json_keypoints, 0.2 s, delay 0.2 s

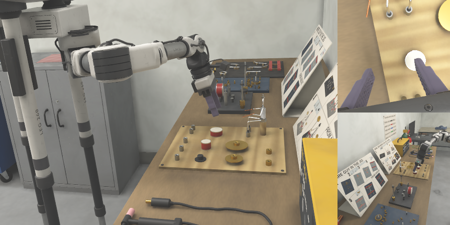R 669 62 78, 31 1 -95, 3 -100 0, 66. Base. Camera 854 -1147 521, -26 90 -34, 97 25 -8
{"arm": {"points": [631.8, 60.9, 192.0, 668.1, 105.0, 78.1, 670.3, 19.4, 77.8]}, "base": [0.0, 0.0, 0.000]}

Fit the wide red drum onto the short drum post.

{"arm": {"points": [635.1, 19.5, 163.1, 671.0, 64.2, 49.3, 674.0, -21.5, 48.9]}}
